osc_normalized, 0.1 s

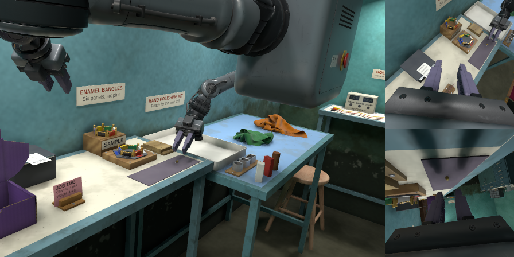R 377 -112 51, -22 82 -53, -97 -26 0, 25. L 449 304 288, 37 -63 -68, -86 -50 0, 34. Base. Camera -237 770 436, 52 -81 -28, -82 -56 9

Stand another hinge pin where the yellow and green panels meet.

[-0.003, 0.021, -0.047, 0.000, 0.000, 0.000, 0.69, 0.000, 0.000, 0.000, 0.000, 0.000, 0.000, 0.28, 0.000, 0.000, 0.000]
